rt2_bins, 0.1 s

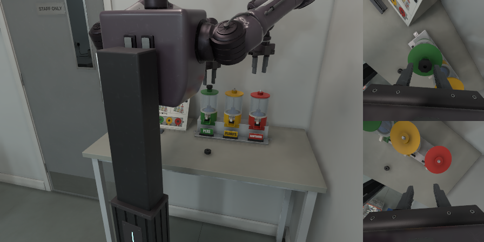R 550 -244 1242, 0 1 -100, 73 -68 -1, 43. L 569 8 1158, 0 1 -100, 84 -54 0, 45. Base. Camera -650 -433 1491, 82 41 -39, 44 -90 -2

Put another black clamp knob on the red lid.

0 119 136 115 128 128 145 138 124 135 133 128 128 158 152 128 128 128
